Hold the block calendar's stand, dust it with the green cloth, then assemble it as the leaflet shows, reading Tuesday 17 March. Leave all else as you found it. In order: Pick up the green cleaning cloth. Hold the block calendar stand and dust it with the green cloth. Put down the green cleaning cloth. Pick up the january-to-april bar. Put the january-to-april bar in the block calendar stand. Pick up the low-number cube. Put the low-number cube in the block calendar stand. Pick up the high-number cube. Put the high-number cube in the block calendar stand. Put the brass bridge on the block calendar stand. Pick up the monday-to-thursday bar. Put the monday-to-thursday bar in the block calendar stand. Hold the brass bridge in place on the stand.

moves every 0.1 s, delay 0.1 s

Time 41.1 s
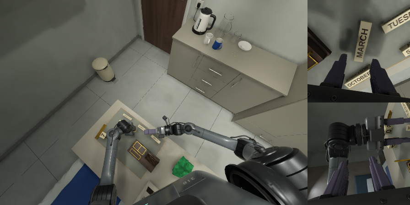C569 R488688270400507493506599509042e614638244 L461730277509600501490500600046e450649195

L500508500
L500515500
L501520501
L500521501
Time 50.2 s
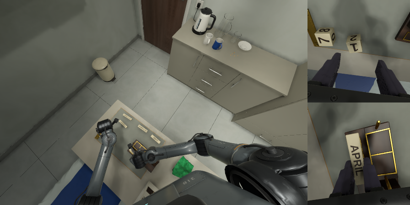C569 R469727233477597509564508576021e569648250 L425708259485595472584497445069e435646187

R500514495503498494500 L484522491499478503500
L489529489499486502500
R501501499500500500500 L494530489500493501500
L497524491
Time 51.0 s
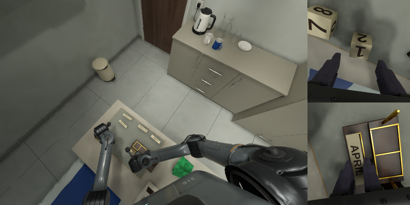C569 R469732231484598512562500578021e559648249 L417724253490594467596500472069e442648190

hold
R501503500 L500504500
R501507500 L500509500
R500509500 L500516500
R500511500 L499522500
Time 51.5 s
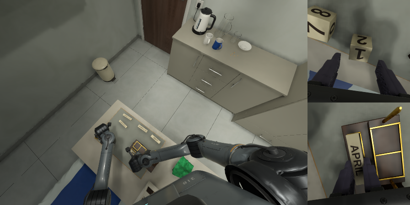C569 R469734231484598512562500578021e559648249 L417727253490594467596500472069e444648191

R500510500 L500522500
R501508501 L500519501500501500467
R500505500 L500512501
R500503500 L500506500
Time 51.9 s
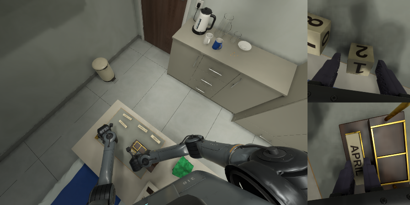C569 R469738231484598512562500578021e557648249 L417736253490594467596500471069e448648196

hold
hold
hold
hold
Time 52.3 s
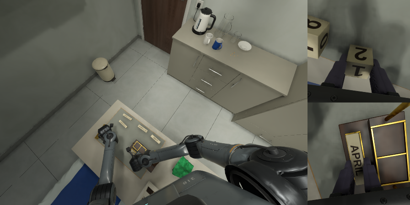C569 R469738231484598512562500578021e557648248 L417737253490594467596500471044e449648196

hold
hold
R500500500
hold
L500500500
hold
R500500500500500500510
R500500500500500500508
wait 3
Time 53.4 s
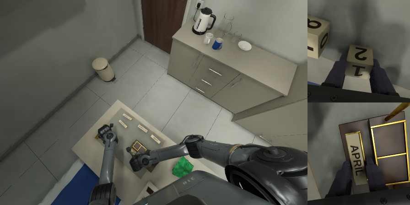C569 R469738231484598512562500578031e557648249 L417737253490594467596500471044e449648196

hold
R500498500 L500498500500499500500
R500493500 L501492501500498499500
R499484503500501502536 L504487503499495498500
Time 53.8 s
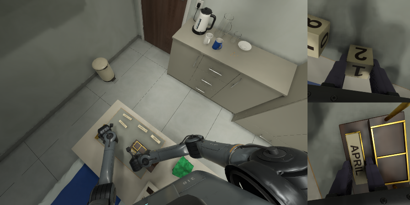C569 R469737231484598512562500578029e557648249 L417736253491594467596500472044e449648196

R497472511500505506500 L509485507497488494500
R494463521499509511500 L514487513495482491500
R491457530498512516500 L518489517494477489500
R490455535498515519500e531496520 L521490518493474487500
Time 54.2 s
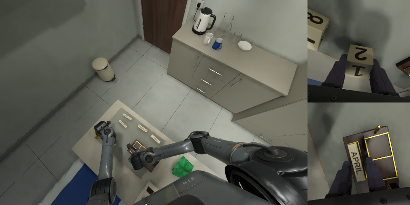C569 R467724237473595513569509572037e564647253 L422730257507592462599489493044e448647202

R490455536497516520500 L521491518493473487500
R489461536497516520500 L520492518493474487500
R489472537498516520500 L520491519493473487500
R489487539498517521500 L520490521494473487500
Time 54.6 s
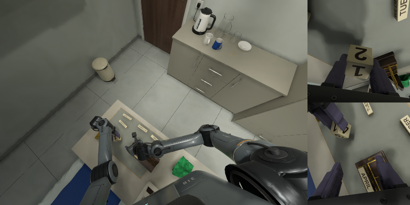C569 R463706253450585519578534553065e576645261 L431727265541583463589471535044e449642219

R489505540498517523500 L519491520494474488500
R490517541498517523500 L519491520493474488500
R492521541498517522500 L518490521493474487500
R493518536498516520500 L518489523494473487500
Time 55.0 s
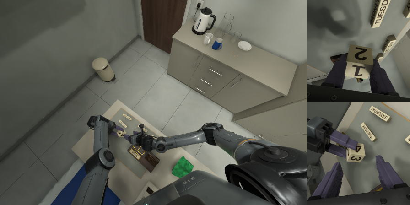C569 R458708271432566531573561532065e581644263 L440723274569569478561462570044e446634232

R495513526499511515500 L516490522494474487500
R497509515499507509500 L515492519494477488500e489491507
R499505507 L510494515496482492500e490493505
L506496510497489495500e493495504
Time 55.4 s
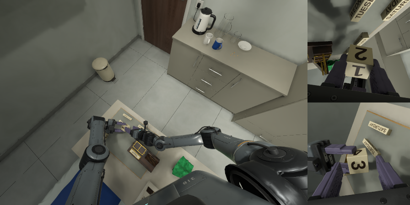C569 R456714281425553541564575520065e578646259 L447719283584554501524461589044e441629237

L503498504499495497500e496498501
hold
R500500500
hold
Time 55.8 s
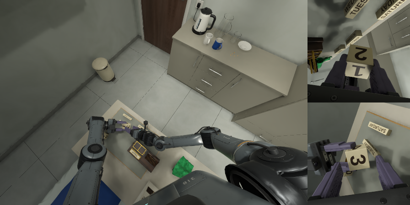C569 R456714281426553541564574520065e578646259 L448718285586551506516462591044e439627237

R498501501
R494503503
R490506506
R486510509
R484510508501500500471
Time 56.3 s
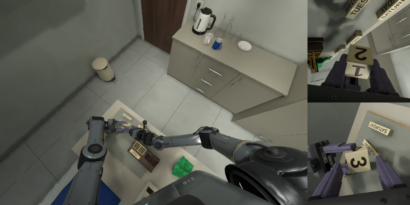C569 R453716282426553541564574520065e572646259 L448718285586551506516462591044e439627237

R488507506
R495504503500500499500
R499502502
hold
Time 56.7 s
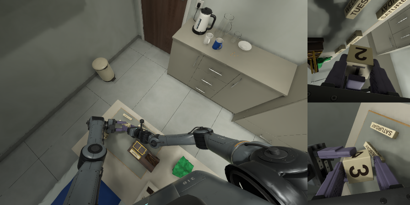C569 R449718285426553541564574520050e568646258 L448718285586551506516462591044e439627237

hold
hold
R500500500
hold
hold
L500500500500500500517
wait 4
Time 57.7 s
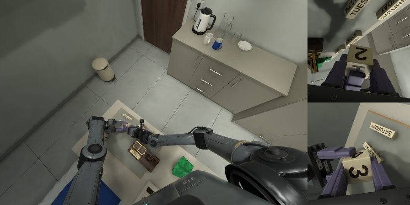C569 R449719285426553541564574520044e568646258 L448718285586551506516462591044e439627237

hold
L498498500
L492495499
R501498498500499499500 L482492498500500502508
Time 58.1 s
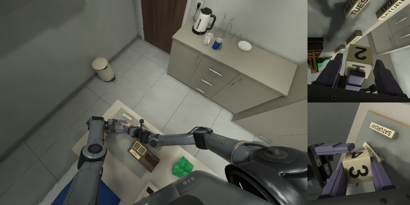C569 R449719285426553541564574520044e568646258 L448718285586551506516462591061e439627237

R502494494500496496500 L469492495499501507500e485492503
R506489488500493490500 L460497491498501513500e485492503
R510480479499487483500 L454506486497502521500e499501499
R515475471499483478500 L452513481496502528500e513511493
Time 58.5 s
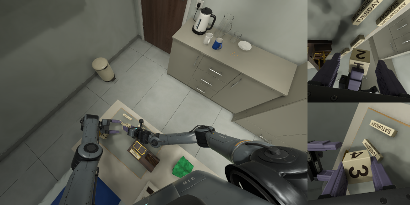C569 R450716282428559537568569524044e571646261 L435715282580560505520465591069e435625238

R517473469499482477500 L454515481496503529500e518515490
R517476469499481477500 L452515481495503529500e518515488
R516484470500481476500e492503493 L449514481495502530500
R518496471500481476500 L453512483496502528500
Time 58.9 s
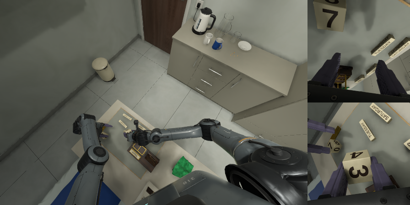C569 R458704267447583517579541546044e575643267 L411721273543590497536486592069e443632233

R519508471499482476500 L465510486497502522500
R519515472499482476500 L478506492498501514500
R518517472499482476500 L490503497499501507500
R515516474499484479500
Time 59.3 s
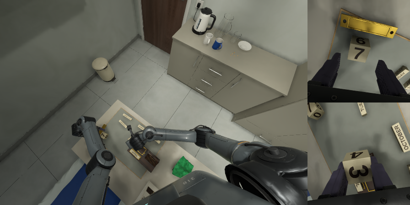C569 R465707257472596507574517565044e567647257 L398725269518598493540499592069e447635230

R511511480499488484500
R508507488500493490500
hold
hold
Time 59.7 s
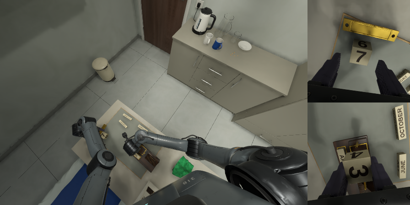C569 R470712248495600504563501578044e556648246 L398725268516598493541500591069e447635230

R500500500499500500500 L500500500
hold
hold
hold
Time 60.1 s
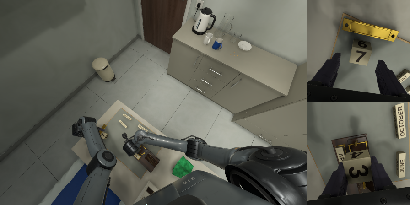C569 R471712248496600503562500578044e556648245 L398725268516598493541500591069e447635230

R499504500 L501504500
R499510500 L502509501500501500500
R500518500 L504517501500503500500
R501524500 L504522501500503500500
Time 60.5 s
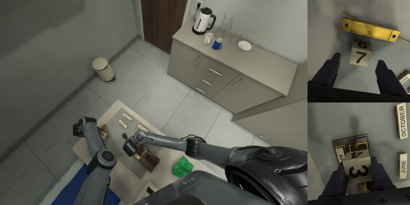C569 R470714248496600503562500578044e556648247 L398727268516598493541500591069e447635230

R501526500 L503522500
R500524500 L500519500501501501467
R500518500 L500513500
R500512500 L500506500500500500500
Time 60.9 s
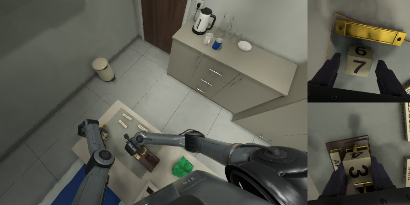C569 R471725248496600503562500578044e555646254 L399736268515599492544500590069e445634231

R500507500
R500504500
hold
hold
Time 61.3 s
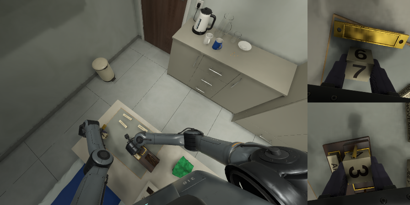C569 R471729248495600503562500578044e554645256 L399738268515599492544500590045e444634231

hold
R500500500
hold
hold
L500500500
R500500500500500500510
R500500500500500500508
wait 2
R500498500 L500498500
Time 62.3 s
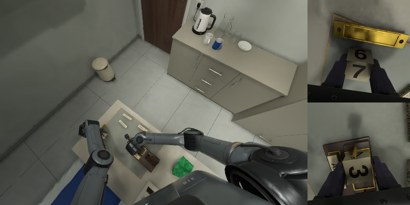C569 R471729248495600503562500578054e554645256 L399738268515599492544500590044e444634231

R500492500 L501493499500501500500
R500485500499500501511 L504487498501505500500
R498477499496502506500 L510482495502513500500
R496473499493504511500 L517480492503520500500
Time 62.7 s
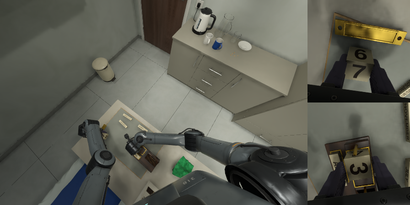C569 R470725248495600503562501578052e555646255 L400735268515599493547500588044e447635230

R493475500489507516500 L522482490505525500500
R490478500485508521500 L524484489505528500500e524518468
R489478500483509523500e536503495 L523484488505529500500e516519458
R489477500483509524500e534502490 L524485488505529499500e510518452
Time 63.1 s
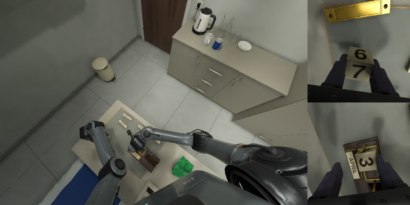C569 R467714248471595488566528570065e567648253 L408726264512599495575495566044e459642220

R488476500483509525500 L524485488505530499500e505516449
R489476501483509525500 L525484488506530499500
R489477502484510524500 L525484488506530499500
R490481502484509523500 L524484488505529500500
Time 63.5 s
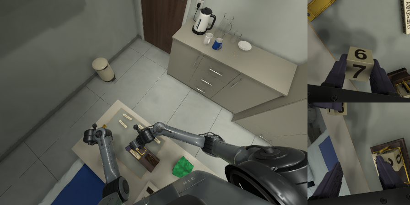C569 R463704248437573473557567549065e580648249 L419719259510599498596491526044e462649199

R491487503484509523500 L524484488505529500500
R492492503486508521500 L524484489505529500500
R495496502489506516500 L524484489506529500500
R496498501493504510500 L523484489506529500500
